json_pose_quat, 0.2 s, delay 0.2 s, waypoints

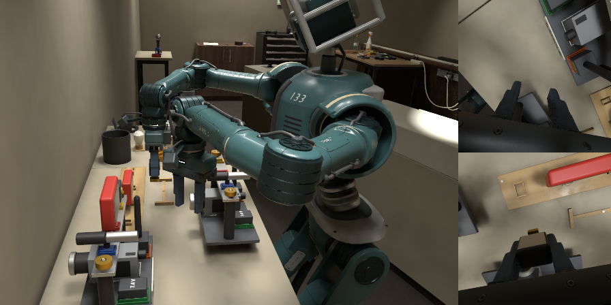R 464 -102 167, 1 2 -100, -2 -100 -2, 39. L 389 178 200, 0 -1 -100, 73 -68 1, 42. Base. Camera 453 989 628, -17 -92 -35, -99 17 4
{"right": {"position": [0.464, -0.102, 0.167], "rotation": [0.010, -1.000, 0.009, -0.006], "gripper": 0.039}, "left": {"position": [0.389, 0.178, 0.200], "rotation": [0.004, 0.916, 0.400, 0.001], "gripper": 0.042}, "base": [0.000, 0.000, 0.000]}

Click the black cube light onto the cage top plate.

{"right": {"position": [0.356, -0.126, 0.233], "rotation": [0.005, -1.000, 0.018, -0.002], "gripper": 0.029}, "left": {"position": [0.389, 0.177, 0.200]}}
